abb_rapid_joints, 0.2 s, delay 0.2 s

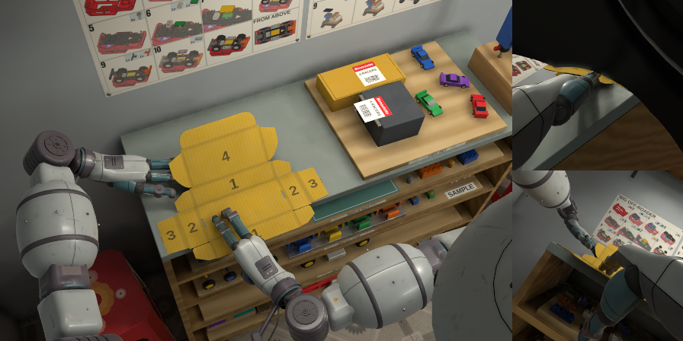R joints 71 22 -100 111 -43 -79 96, 587 163 762, 68 21 -70, 67 20 71, 119, tips 22 -14 152, 30 133 152, 5 134 154. L joints 65 34 -21 63 92 -95 -88, 763 319 782, -1 -27 -96, 5 96 -27, 34, tips 72 -128 92, 36 -175 123, 6 -189 126. Torso joints 444. Base. Camera 62 267 1863, 53 -16 -83, -28 -96 0
T_ROB_R: MoveAbsJ [71.1,22.3,-99.8,111.1,-43.3,-78.6,95.9], vmax, fine, tool0;
T_ROB_R: g_MoveTo 119.0;
T_ROB_R: Set_thumb [21.6,-13.6,151.9];
T_ROB_R: Set_index [29.6,132.6,152.5];
T_ROB_R: Set_middle [5.3,133.6,153.5];
T_ROB_L: MoveAbsJ [65.5,34.0,-20.7,63.0,91.8,-94.9,-87.5], vmax, fine, tool0;
T_ROB_L: g_MoveTo 33.9;
T_ROB_L: Set_thumb [72.1,-127.6,92.2];
T_ROB_L: Set_index [35.8,-174.5,123.3];
T_ROB_L: Set_middle [6.2,-189.3,125.9];
Set_torso [444.2];
Set_base [0.0,0.0,0.0];

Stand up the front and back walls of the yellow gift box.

T_ROB_R: MoveAbsJ [71.3,22.3,-99.7,111.0,-42.1,-78.3,95.5], vmax, fine, tool0;
T_ROB_R: g_MoveTo 110.6;
T_ROB_R: Set_thumb [21.1,-13.2,151.9];
T_ROB_R: Set_index [29.7,125.7,154.7];
T_ROB_R: Set_middle [6.5,125.2,155.9];
T_ROB_L: MoveAbsJ [58.4,36.6,-18.2,72.5,93.6,-93.7,-84.5], vmax, fine, tool0;
T_ROB_L: g_MoveTo 36.8;
T_ROB_L: Set_thumb [72.8,-127.9,92.4];
T_ROB_L: Set_index [39.4,-179.9,112.7];
T_ROB_L: Set_middle [6.3,-189.4,125.8];
Set_base [0.1,-0.2,0.0];
